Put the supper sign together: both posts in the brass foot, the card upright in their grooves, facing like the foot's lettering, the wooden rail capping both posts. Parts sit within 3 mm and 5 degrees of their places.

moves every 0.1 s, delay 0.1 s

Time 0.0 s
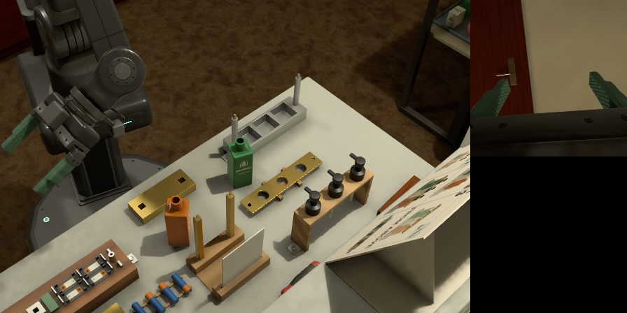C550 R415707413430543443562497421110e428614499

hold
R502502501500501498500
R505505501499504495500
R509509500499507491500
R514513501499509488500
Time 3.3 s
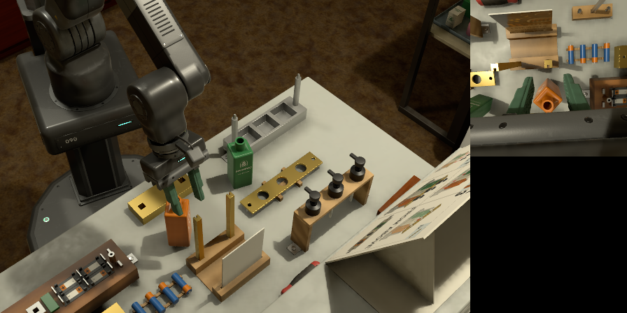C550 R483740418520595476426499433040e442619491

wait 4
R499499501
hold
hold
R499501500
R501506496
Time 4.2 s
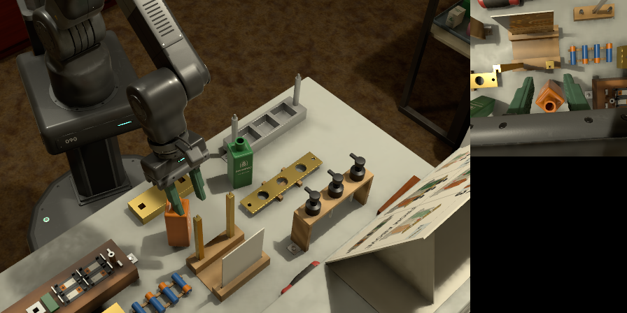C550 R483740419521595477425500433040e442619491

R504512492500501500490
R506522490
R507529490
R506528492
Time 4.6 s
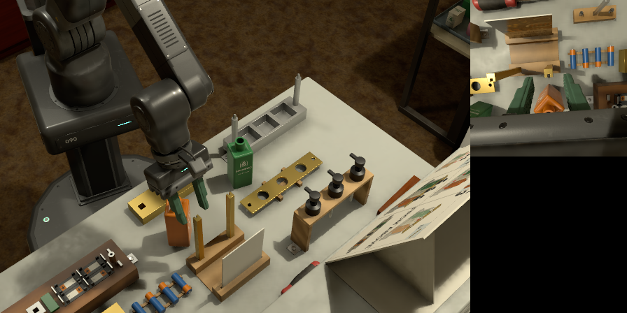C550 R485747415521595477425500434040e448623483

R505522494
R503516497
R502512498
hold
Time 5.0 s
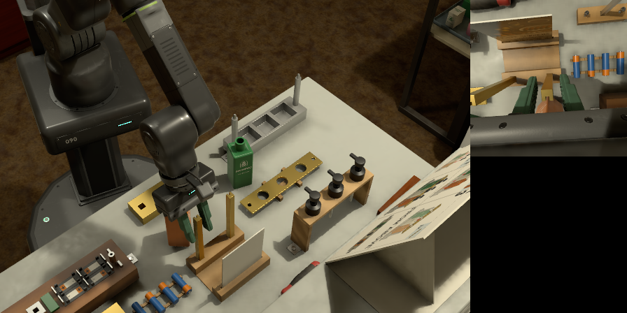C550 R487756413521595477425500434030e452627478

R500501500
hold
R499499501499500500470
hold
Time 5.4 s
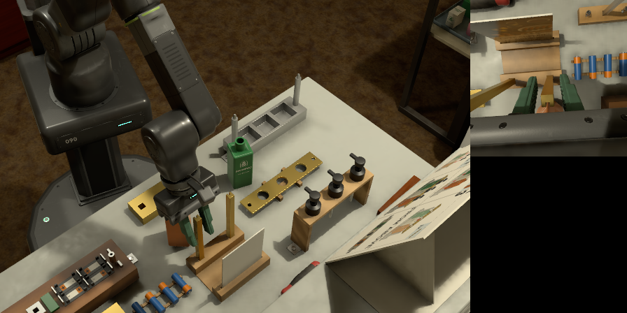C550 R488758412521595476425500434030e453628477

R499499501500500500500
hold
hold
hold
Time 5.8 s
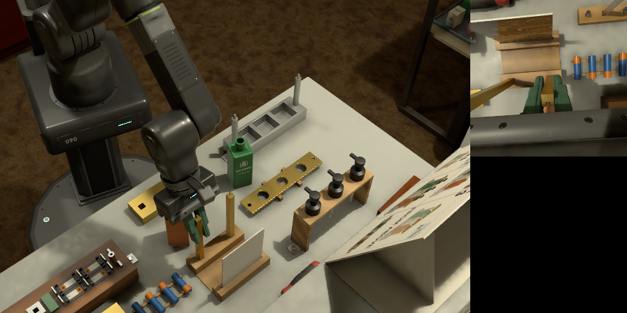C550 R488757412521595476425500434012e453628477

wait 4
R500490500
R500479500500501500500
R499472501500504500500
R498473501500507499500
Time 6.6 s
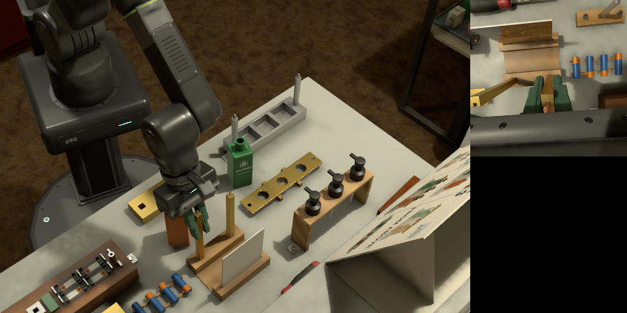C550 R488750412520595476423500436012e450625481

R494477500500512500500
R488482500500516500500
R480490501500518500500
R474496501499519500500
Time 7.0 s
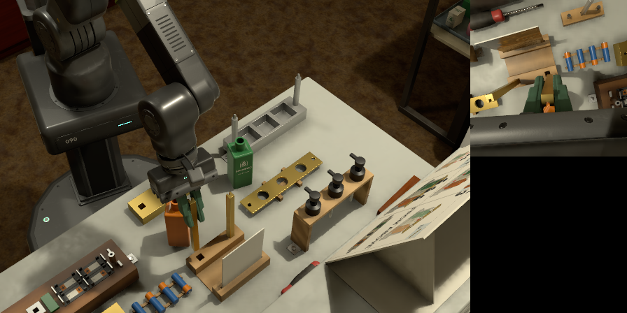C550 R483743412515595473411500454012e445621486

R471499501499519500500
R471499501500518500500
R471499502500518500500
R472500503500519500500
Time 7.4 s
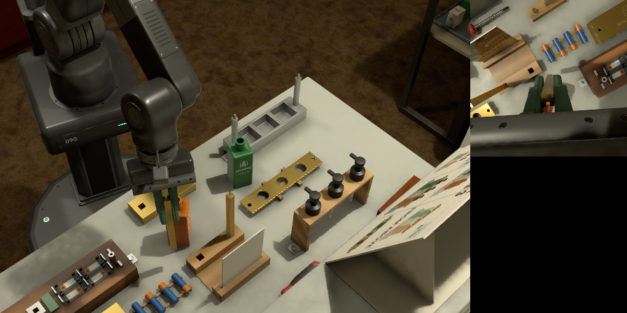C550 R472743412508595470403500476012e443620487

R475499506500519500500
R477499508500518501500
R479499511500518501500
R482499513500518500500
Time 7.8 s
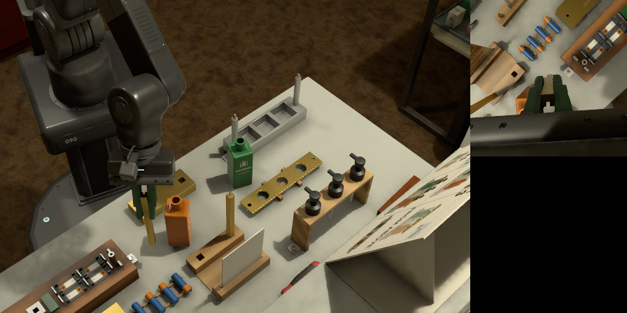C550 R461743415498595469400500507012e439618490

R484499516500519500500
R486500518500519500500
R489500520500518500500
R491499523500518500500
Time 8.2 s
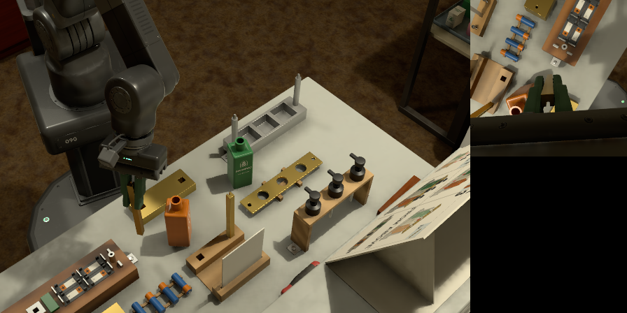C550 R456743422490595470405500531012e438617492

R494499526500518500500
R495500527500518500500
R496500528500519500500
R497500528500519500500
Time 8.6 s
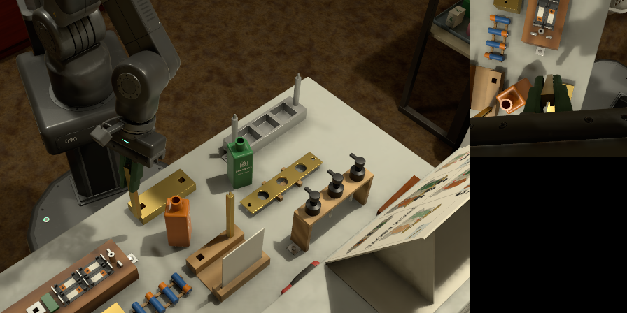C550 R453743434482595474419500558012e437615499

R497502528501518500500
R497506525501516500500
R498513516500510500500
R499517507500504500500
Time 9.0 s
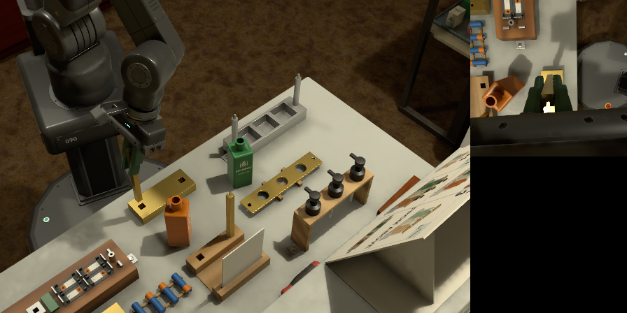C550 R452746444477595479433500575012e438615500

R499512501
R499504500
hold
hold
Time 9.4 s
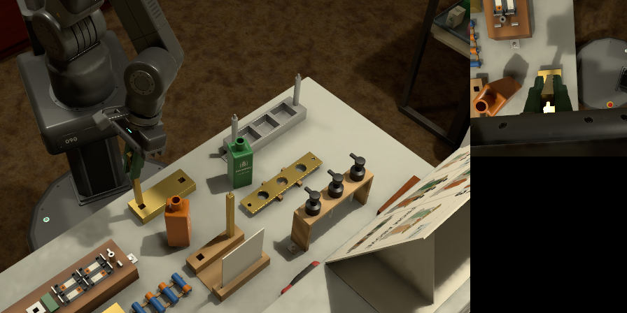C550 R452749444476595479434500575012e441616498

hold
hold
hold
R500500499
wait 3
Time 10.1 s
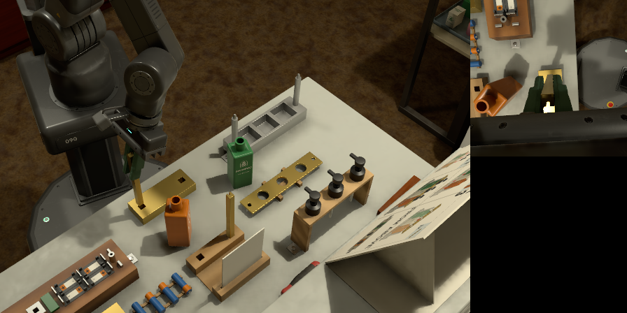C550 R452749444476595479434500575012e441616498

R500502502
R501504502500501499500
R501506501
R500506501
R499506501
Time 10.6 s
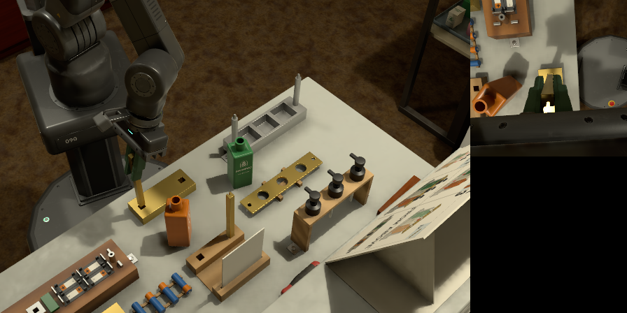C550 R453751444477595480435500576012e443617497

R499506500
R499508500
R500510501
R500509501
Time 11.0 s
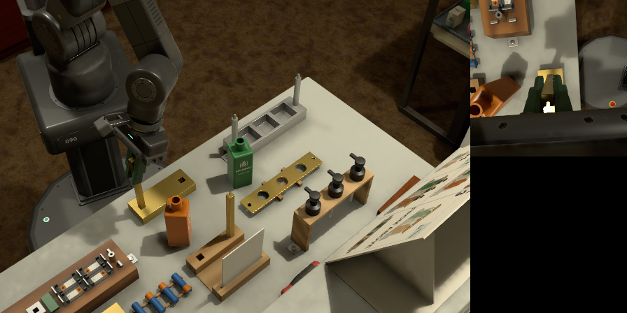C550 R452755444477595480435500576012e445619494

R499506500
R499503500
hold
hold
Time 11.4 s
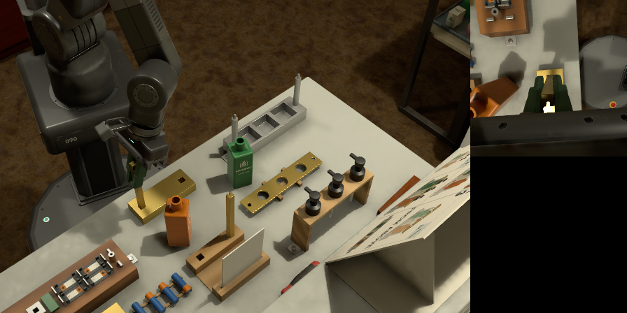C550 R452757444477595479435500576012e446619493

R500502500500500500522
hold
hold
hold
hold
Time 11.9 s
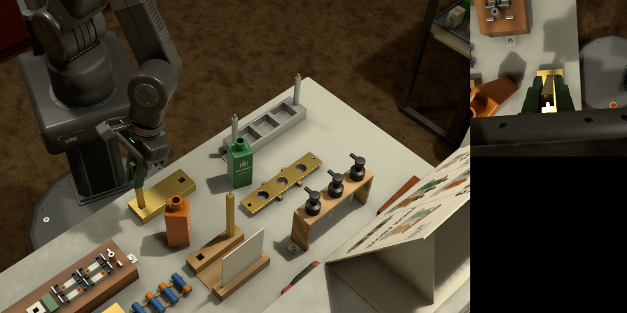C550 R453757444477595479435500576034e447620492

hold
hold
hold
R502489503
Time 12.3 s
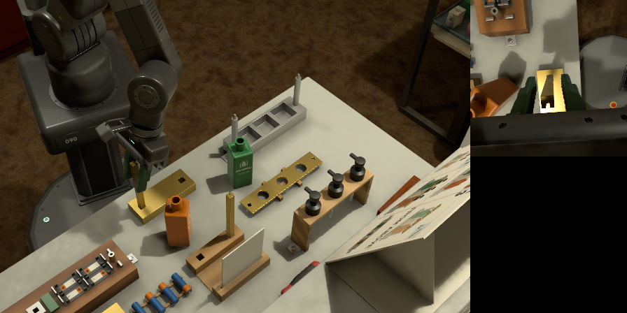C550 R453757444477595479435500576034e447620492

R505477505
R508464508
R510457509500499500506
R515462506500493500500
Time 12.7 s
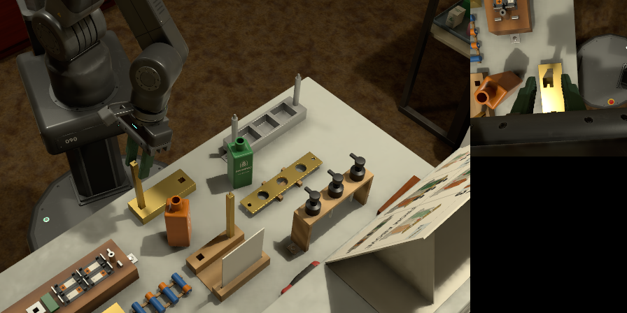C550 R456743447477595479434501575034e437614504

R519474500500486501500
R519488494500482501500
R518496492500482500500
R517499491501482500500
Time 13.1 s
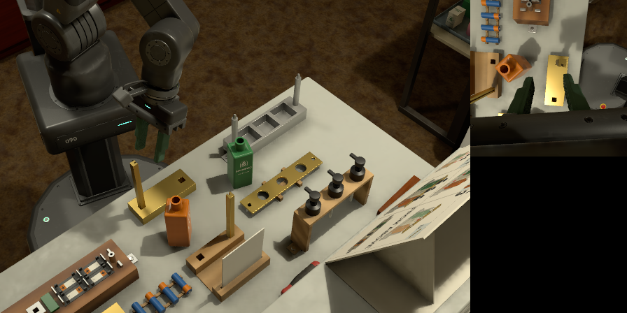C550 R464736445482595474418500558040e434613508

R517500491500481500500
R517500492500481500500
R517500493500481500500
R517500492500481499500
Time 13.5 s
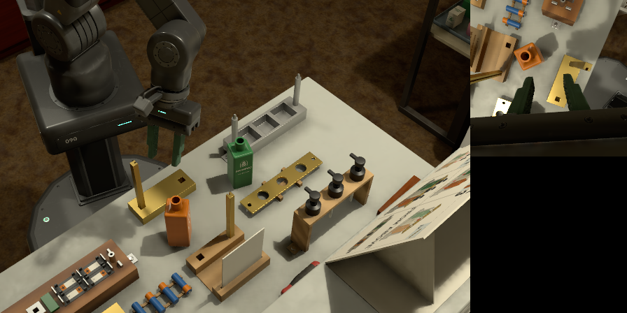C550 R471736442489595471406500533040e437614506

R518500492500481499500
R517499492500482500500
R517499492500482500500
R517500492500481500500
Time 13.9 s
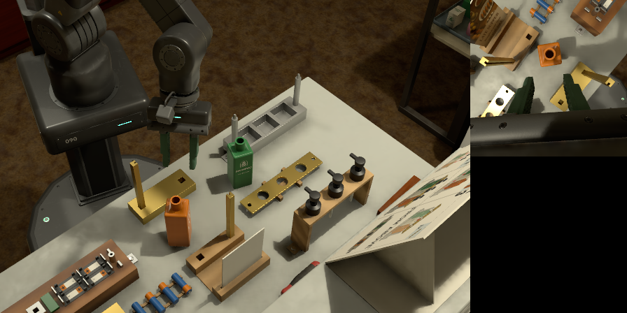C550 R478736439497595469400500509040e438614505

R517500492500481500500
R517500493500482499500
R517499493500482499500
R517499493500481500500
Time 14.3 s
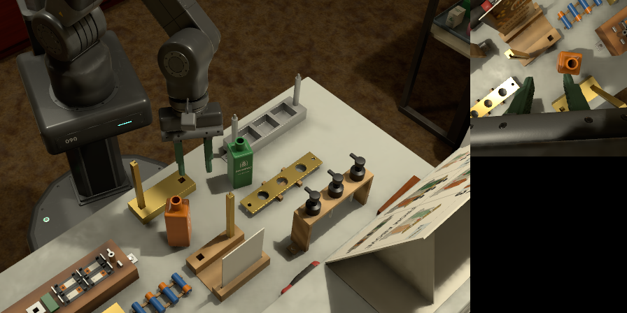C550 R487737435507595470402500478040e441616502

R517499493499481500500
R516501493499482500500
R516502493500482500500
R515504494500482500500
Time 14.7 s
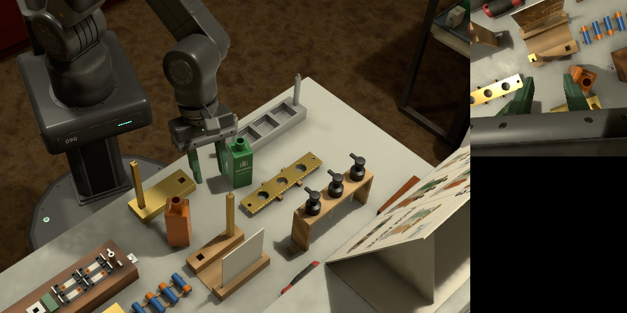C550 R494737432515595472412500452040e444617499

R513505495500482499500
R509506496500486499500
R505505497500491500500
R503502499500495500500
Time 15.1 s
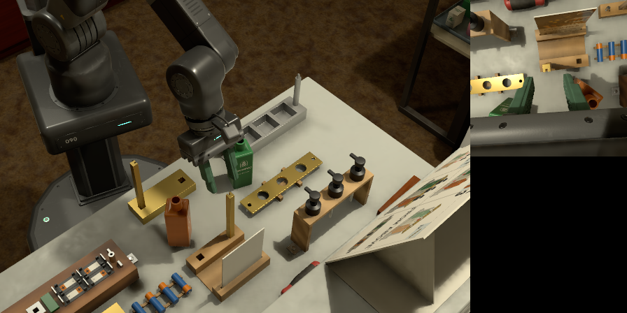C550 R498739430520595476423500436040e447618497

hold
hold
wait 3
R498499501
hold
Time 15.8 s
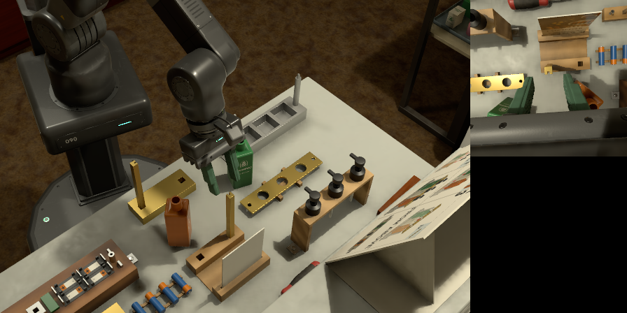C550 R499740430521595476425500434040e447619496

hold
hold
R501507499500500500490
R503515497
R505525494
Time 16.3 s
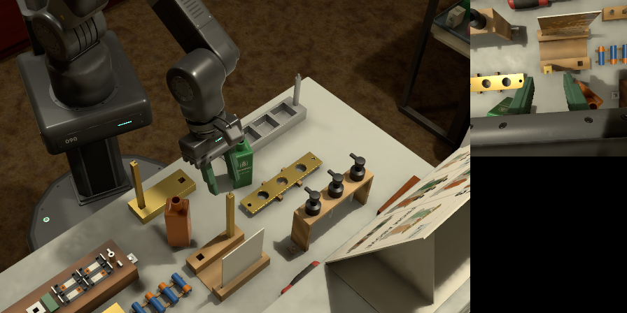C550 R499742430521595476425500434040e449620494

R506529492
R505527493
R504521495
R502515497
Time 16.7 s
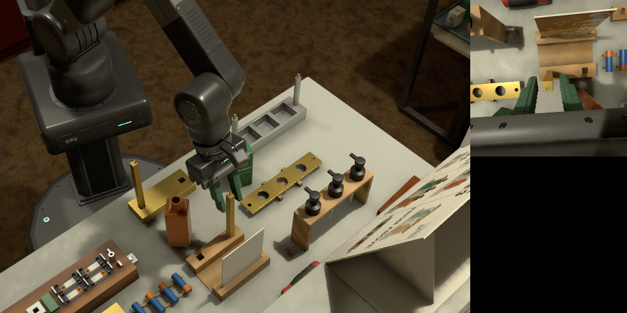C550 R502753426521595477425500434030e458626487

R501512498
R500506499
hold
hold
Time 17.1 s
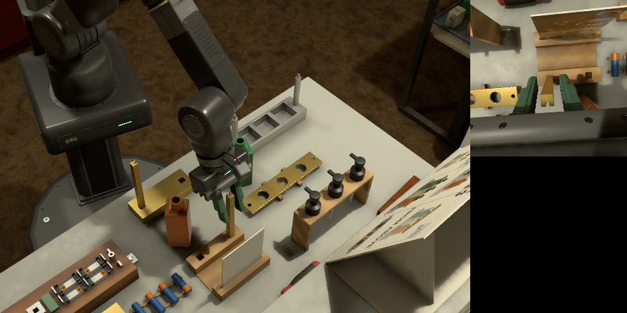C550 R503758425521595477425500434030e460628485

R499499501500500500470
hold
hold
hold
hold
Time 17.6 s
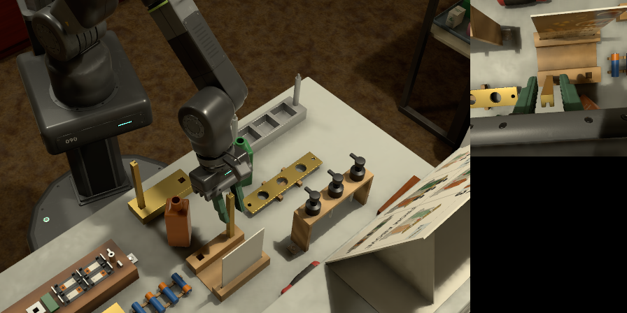C550 R503758425521595477425500434022e460628485

hold
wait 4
R499488500
R499477500
R500472501500496500500
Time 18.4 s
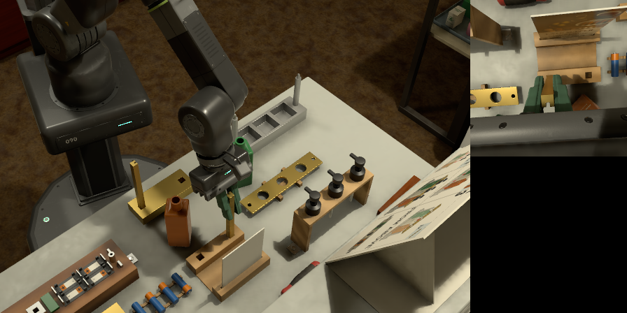C550 R503755425520595477425500434012e457626487

R500473502500490500500
R498478504500485500500
R495483507500482500500
R492490513500481500500
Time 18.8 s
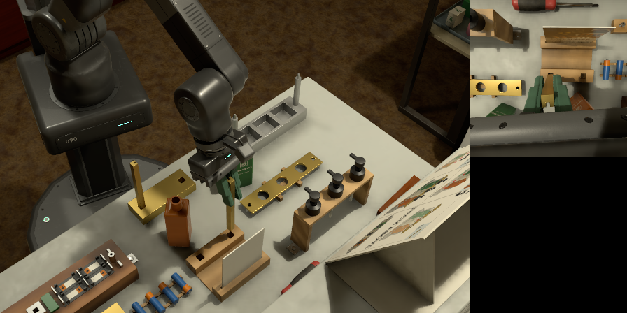C550 R503745426524595480437500423012e451621491

R489496517500480500500
R487499520500480500500
R486499520500480500500
R486499520500480500500
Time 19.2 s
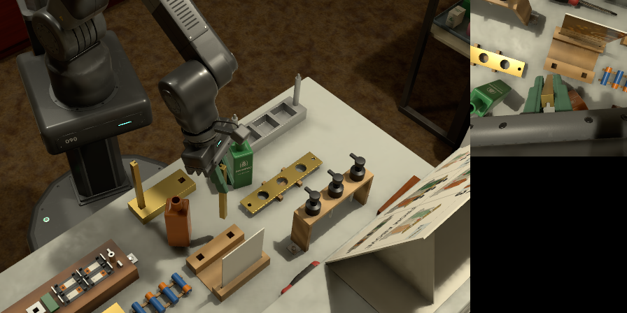C550 R498743434529595488462500408012e445619494

R486500520501480500500
R486500520501480500500
R486499520500480500500
R486499520500480500500
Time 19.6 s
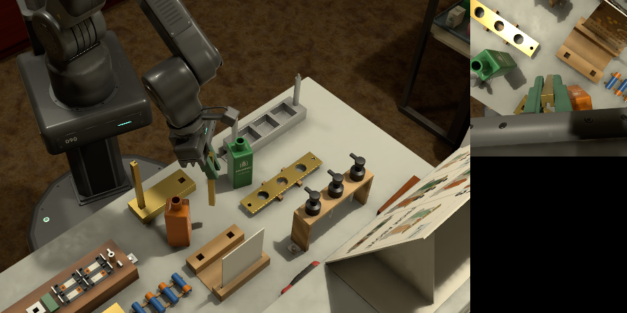C550 R492743442531595497490500400012e441617496

R486499520500480500500
R486500520500480500500
R486499520500481500500
R486499520500481500500
